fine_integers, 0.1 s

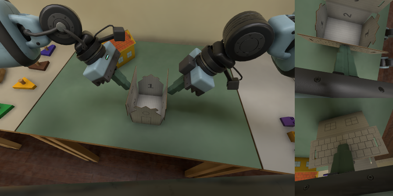R 463 -88 130, 8 51 -85, -98 17 1, 0. L 485 53 132, -8 -52 -85, -99 17 -1, 0. Base. Head -2 55. Camera 218 -3 440, 57 -2 -82, -4 -100 0
46331,-8757,13004,-17245,20572,4933,0,48544,5253,13191,17213,-20521,4983,0,0,0,0,-368,9595

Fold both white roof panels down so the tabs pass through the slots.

46558,-7569,12432,-16625,19807,5691,0,48412,4160,12519,16597,-19811,5825,47,-7,8,0,-370,9593
